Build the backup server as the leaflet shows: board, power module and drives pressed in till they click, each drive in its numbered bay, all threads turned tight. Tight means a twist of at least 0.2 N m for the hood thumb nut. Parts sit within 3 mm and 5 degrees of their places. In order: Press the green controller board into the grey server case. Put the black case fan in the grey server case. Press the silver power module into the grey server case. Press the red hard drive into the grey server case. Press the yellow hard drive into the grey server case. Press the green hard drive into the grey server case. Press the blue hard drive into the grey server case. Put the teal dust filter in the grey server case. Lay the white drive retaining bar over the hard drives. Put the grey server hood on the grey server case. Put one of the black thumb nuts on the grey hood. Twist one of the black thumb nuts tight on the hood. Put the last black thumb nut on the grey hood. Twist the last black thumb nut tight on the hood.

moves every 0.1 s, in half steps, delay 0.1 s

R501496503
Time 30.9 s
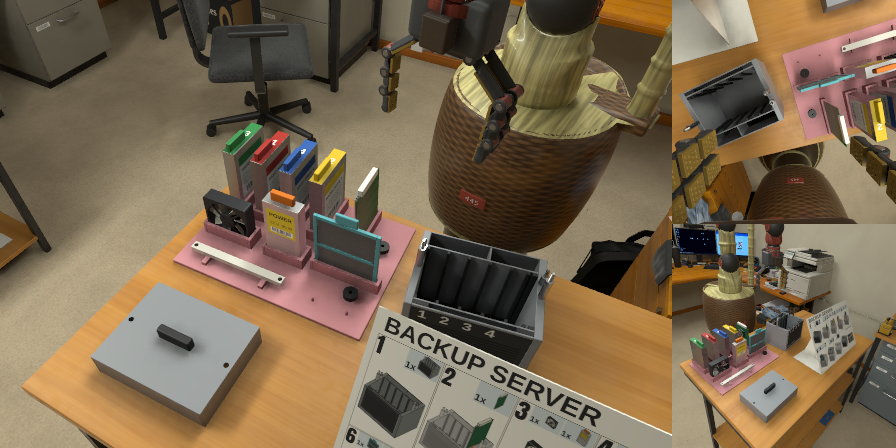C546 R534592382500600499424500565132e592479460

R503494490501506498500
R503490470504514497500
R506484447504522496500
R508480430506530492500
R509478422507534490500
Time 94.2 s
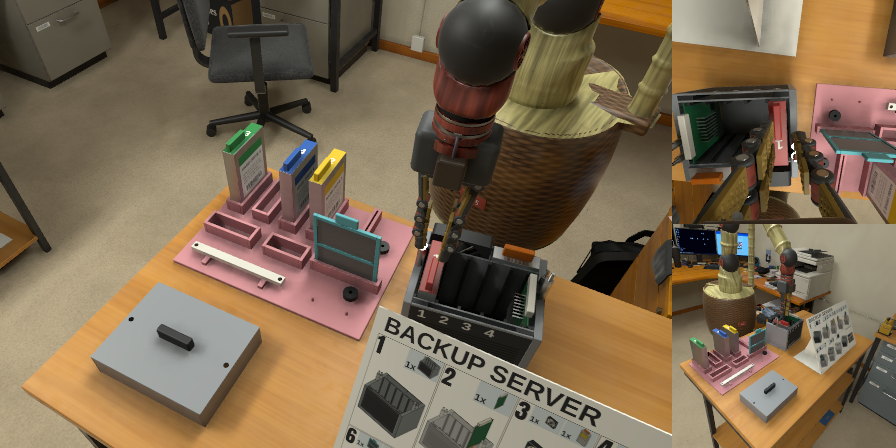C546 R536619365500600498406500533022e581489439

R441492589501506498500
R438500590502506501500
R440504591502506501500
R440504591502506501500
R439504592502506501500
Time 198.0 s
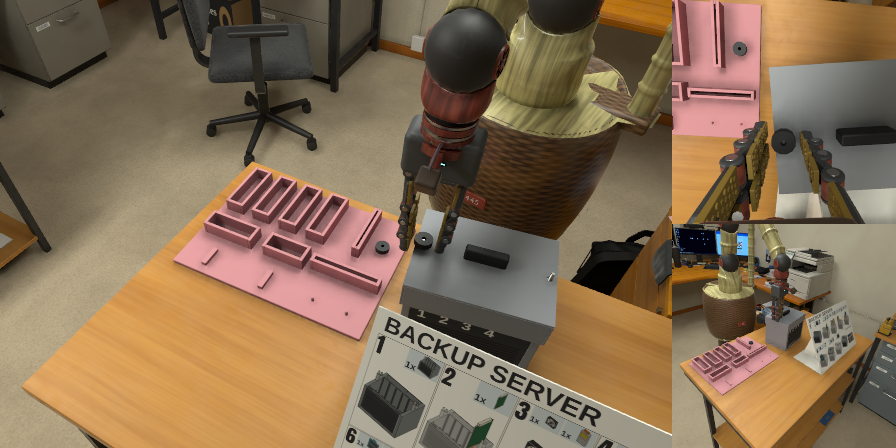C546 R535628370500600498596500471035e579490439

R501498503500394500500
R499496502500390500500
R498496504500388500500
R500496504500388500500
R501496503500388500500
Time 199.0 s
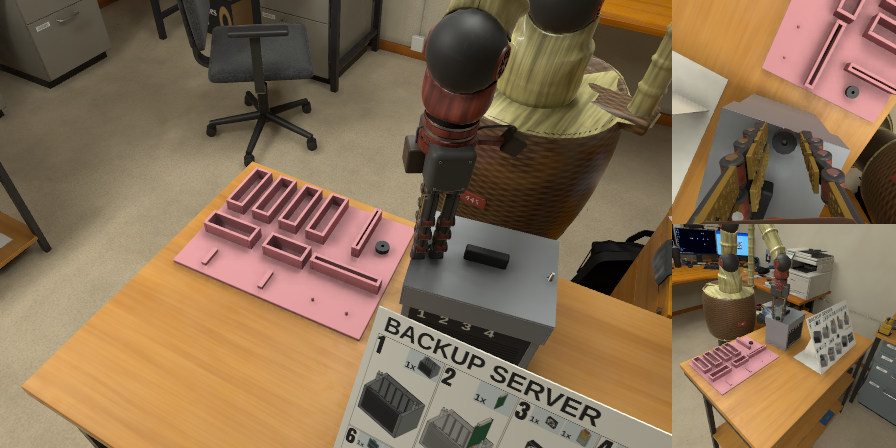C546 R535628370500600499486501599035e579490439

R499496502500388500500
R499496502500388500500
R500498504500390500500
R500498504500390500500
R501496503500388500500
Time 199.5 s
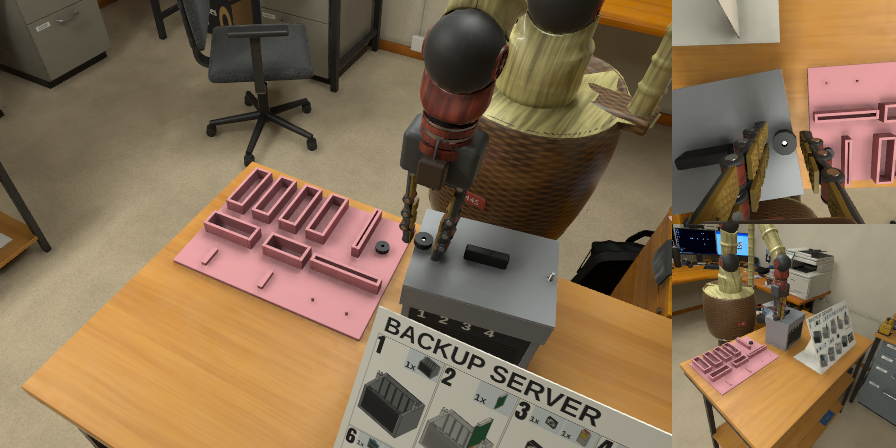C546 R535628370500600499407501537035e579490438

R499496502499388502500
R499496502499388502500
R501498503500390500500
R501496503500390500500
R498496504500388500500
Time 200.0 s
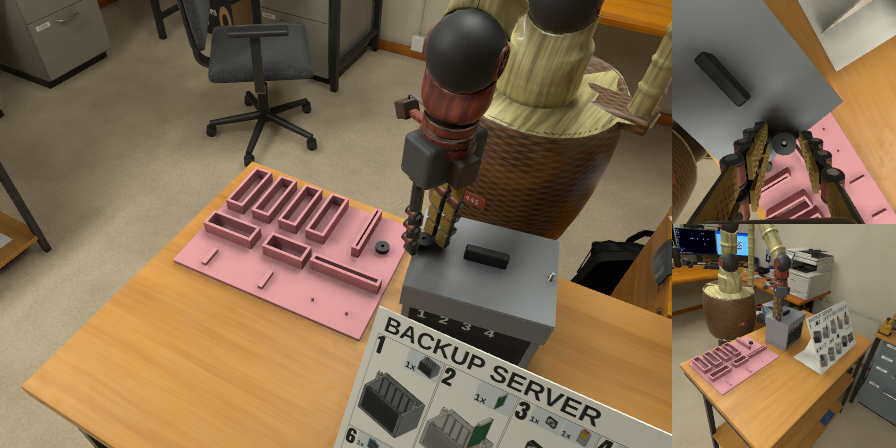C546 R535628370500600499421499439035e579490438

R498496504500388500500
R501498503498388499500
R501498503498390499500
R500496504499402502500
R498496504499418502500
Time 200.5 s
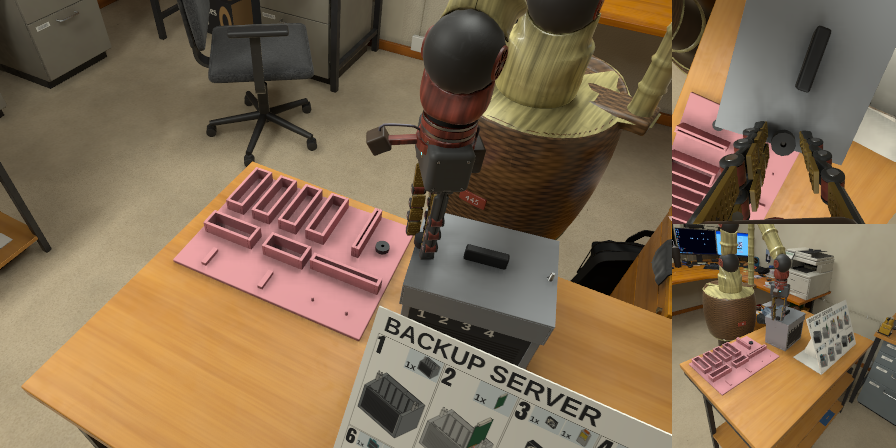C546 R535628370500600499513499401035e579491438

R501496503500450500500
hold
hold
R499498502500502500483
hold
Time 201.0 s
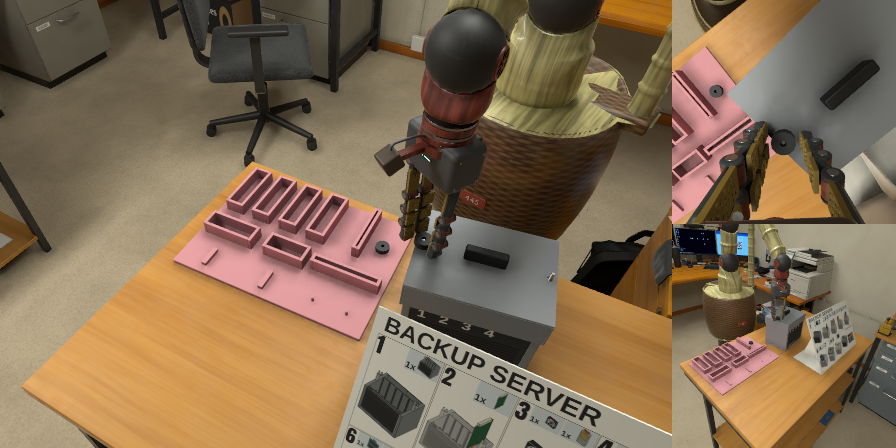C546 R535628370500600499550499414035e579490439

hold
R500496504
hold
hold
hold
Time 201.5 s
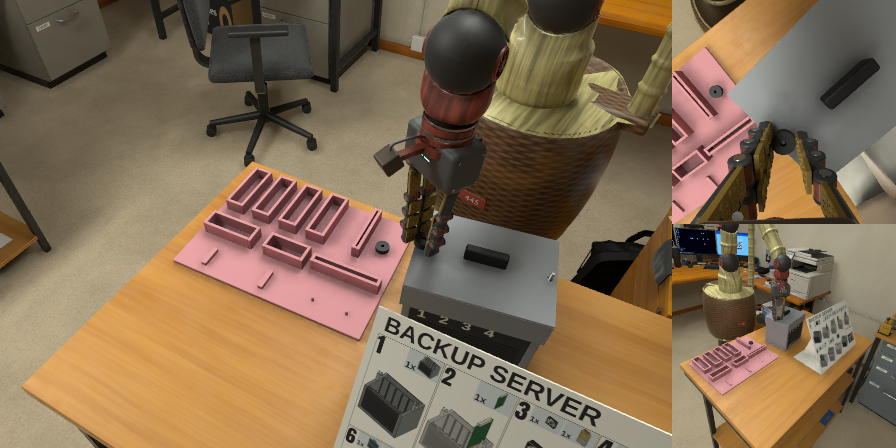C546 R535628370500600499550499413025e579491438

R501496503500500500492
R501496503500504500500
R501496503500534500500
R501496503498568499500
R500496504498592499500
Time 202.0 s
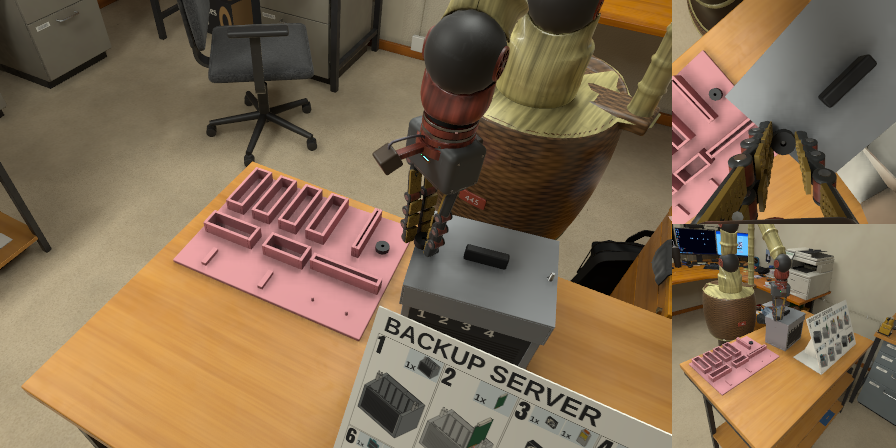C546 R535628370500600499541499409024e579491438

R501496503500604500500
R501496503500610500500
R501496503498612499500
R501496503498612499500
R501496503498612499500
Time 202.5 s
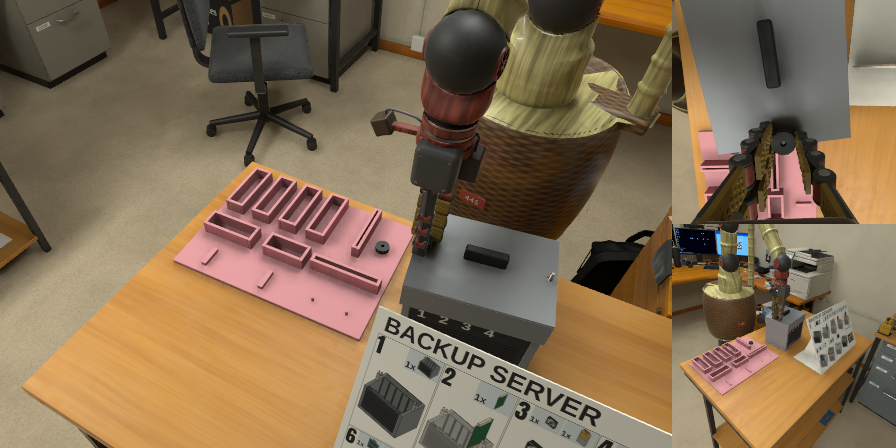C546 R535628370500600499449499414024e579490439

R501496503498612499500
R501496503498612499500
R501496503498610499500
R501496503498610499500
R501496503498612499500
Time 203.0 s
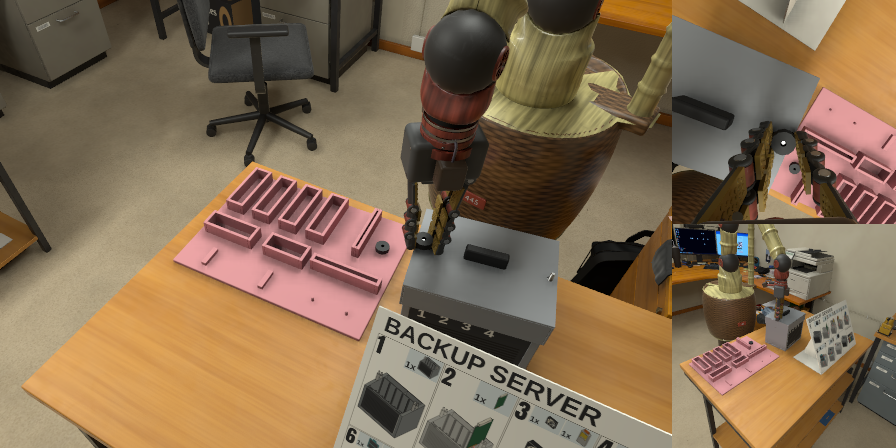C546 R535628370499600499400499501024e579490439

R502496501499612497500
R502496501499612497500
R502494501498612499500
R502494501498612499500
R502494501498612499500
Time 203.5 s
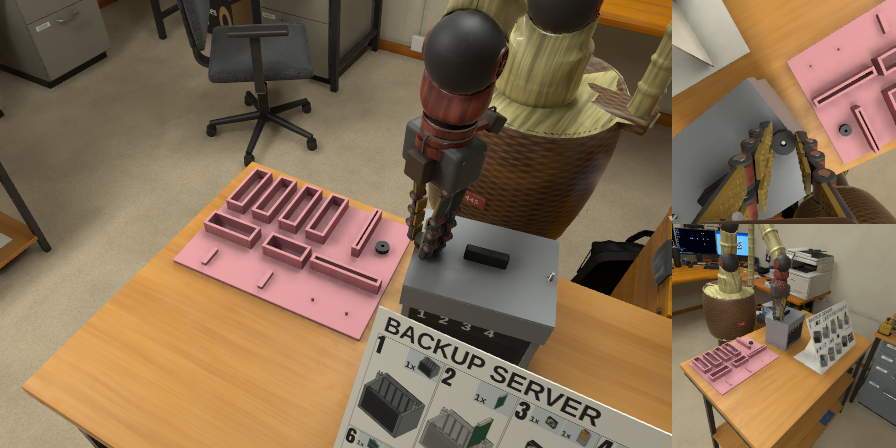C546 R535628371500600499450500587024e579491438

R502494501498612499500
R502494501498612499500
R502494501498612499500
R500494500498612499500
R499494502500610500500
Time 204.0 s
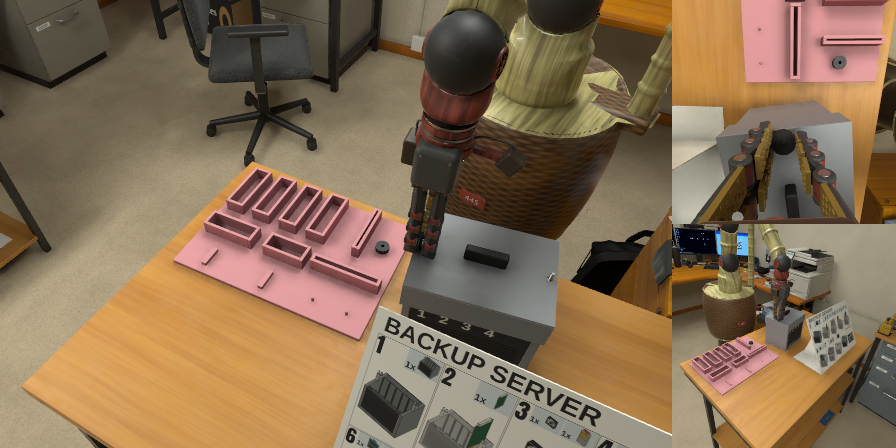C546 R535628371500600499550501587024e579491438

R499494502500610500500
R499494502500612500500
R499494502500610500500
R499494502500600500500
R499494502500584500511
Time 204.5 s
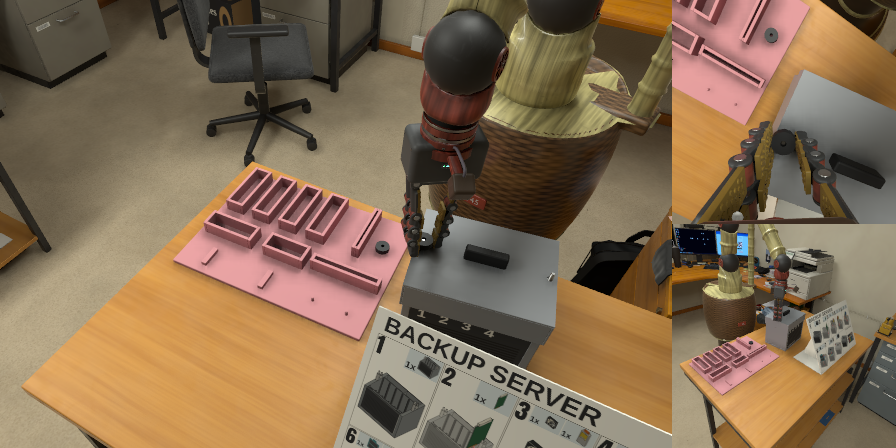C546 R535628370500600499600500501024e579491438

R501494503500550500500
hold
hold
hold
hold
